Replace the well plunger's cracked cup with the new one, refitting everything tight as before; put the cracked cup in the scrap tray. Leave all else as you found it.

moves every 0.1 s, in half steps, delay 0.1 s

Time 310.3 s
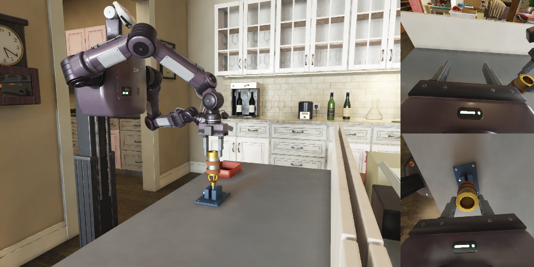C508 R510561524500600500585501448051e449454497 L532541572584531456454500411076e430538665

R498498500500526498500
R498498500500530500500
R498498498498528500500
R498498498498522500500
R498498498500516498500
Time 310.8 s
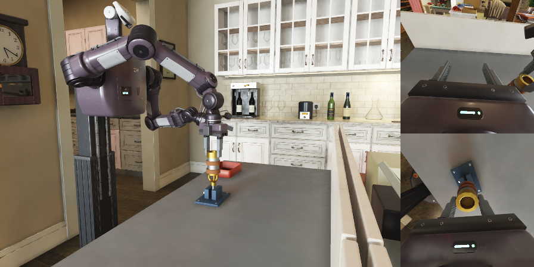C508 R510561524500600500571500430051e449456496 L532541572584531456454500411076e430538665

R498498500500512498500
R498498498500512500500
R498498500500512500500
R496498500500496500500
hold
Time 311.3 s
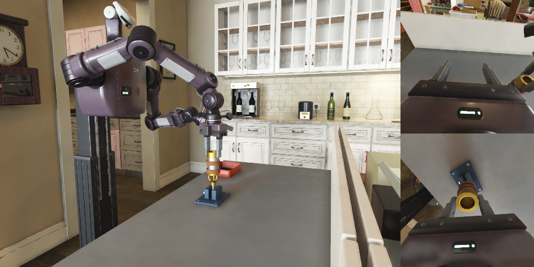C508 R510561524500600500567500426051e449456495 L532541572584531456454500411076e430538665

hold
hold
hold
R496498498500502500500
R496498498500508500500
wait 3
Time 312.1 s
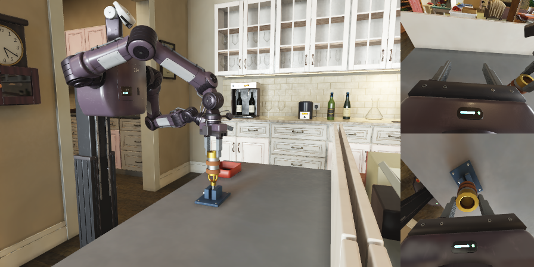C508 R510561524500600500567500425051e449456495 L532541572584531456454500411076e429538665

R496498500500510500500
R496498500500514500500
hold
hold
hold
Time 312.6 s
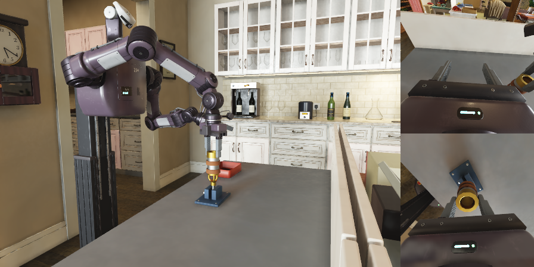C508 R510561524500600500563500422050e449456495 L532541572584531456454500411076e429538665

R496498500500508500500
R496498500500512500500
hold
R496498498
hold
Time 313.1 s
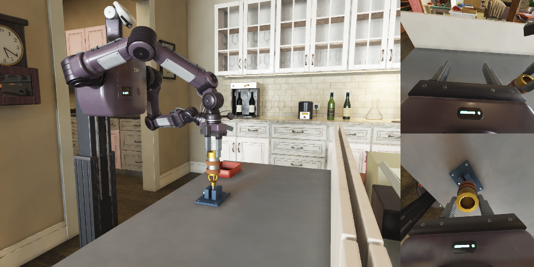C508 R510561524500600500559500420050e449457495 L532541572584531456454500411076e429538665

hold
R496498498500500500522
R496498498500498500500
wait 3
R498496500
R498484500
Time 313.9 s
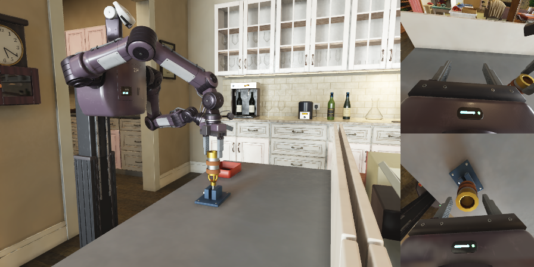C508 R510561524500600500560500420072e449457495 L532541572584531456454500411076e430538665

R496470500
R492452500502500494500
R484442500502500488500
R462452496500502474500e452474428
R444464496502502458500e431488398
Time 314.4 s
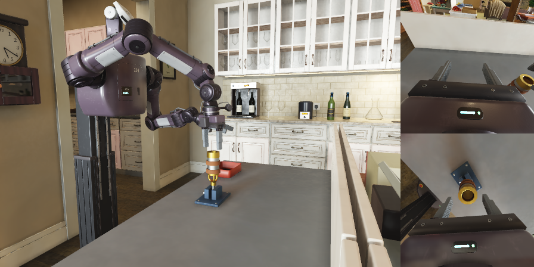C508 R509551524504600501560498420072e445450490 L532541572584531456454500411076e429538665

R438470496502502452500
R436474498502502454500
R450482502502500466500
R468490502502500478500
R486496502
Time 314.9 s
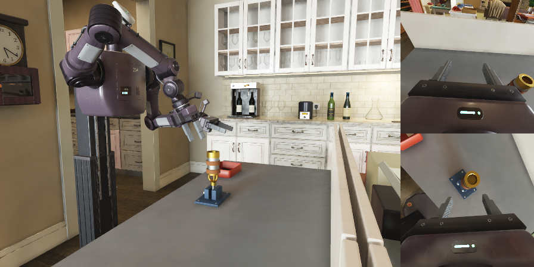C508 R494543523543590501553476419072e426447468 L531541571584531456454500411076e430537665

R496498500500500498500
R498500500
R496500500
hold
hold
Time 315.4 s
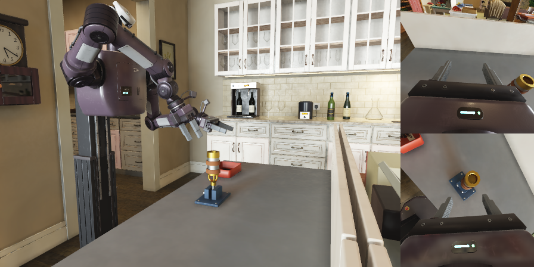C508 R493543523547588501552474419072e424448467 L532541572584531456454500411076e430538665

hold
hold
hold
hold
hold
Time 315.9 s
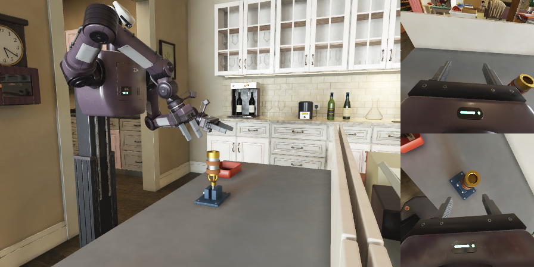C508 R493543523547588501552474419072e424447467 L532541572584531456454500411076e430538665

hold
hold
hold
hold
hold
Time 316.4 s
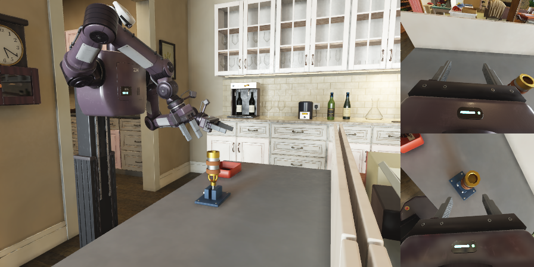C508 R493543523547588501552474419072e424447467 L532541572584531456454500411076e430538665

done
